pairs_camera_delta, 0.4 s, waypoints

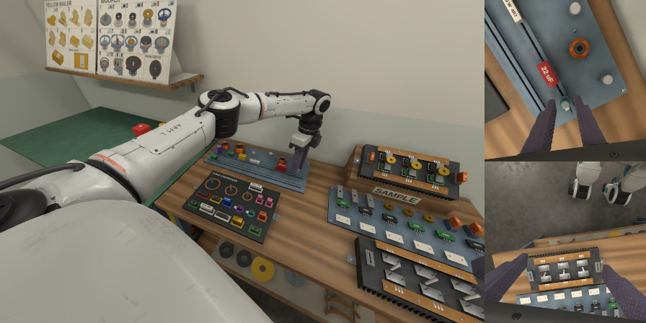R 364 166 171, 0 77 64, -75 -42 50, 128. L 216 26 637, 0 77 64, 70 -46 55, 32. Base. Head 41 40. Camera 471, 0 -77 -64

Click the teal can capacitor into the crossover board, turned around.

R: position x=+0 y=+0 z=+0 | L: position x=+1 y=+8 z=+7 rotation rx=+0.0 ry=-0.1 rz=-0.2 | base forward=+0 left=+0 turn_left=+0.0
